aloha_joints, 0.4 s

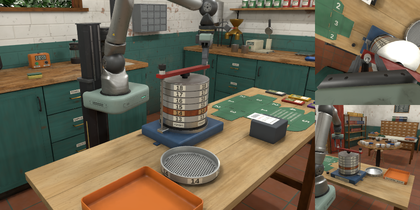R joints 20 17 35 97 -10 69 2, 514 73 307, 0 0 -100, 28 -96 0, 42. Torso joints 518. Base. Camera 961 -1010 512, -51 79 -34, 84 54 0
[0.346, 0.293, 0.611, 1.697, -0.179, 1.207, 0.030, 0.38, 0.518, 0.000, 0.000, 0.000]

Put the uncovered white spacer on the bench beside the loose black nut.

[0.345, 0.292, 0.611, 1.697, -0.179, 1.207, 0.029, 0.02, 0.518, 0.000, 0.000, 0.000]
